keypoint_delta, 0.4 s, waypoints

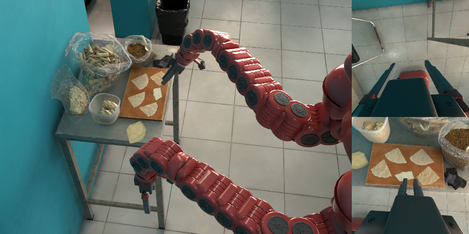R -56 1204 1236, -51 86 7, 14 0 99, 16. L -99 1266 729, 0 100 0, 14 0 99, 80. Camera 1989, -1 76 65, 100 1 0

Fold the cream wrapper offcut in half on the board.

R477549508498499499498498499 L500501500500499500500499500
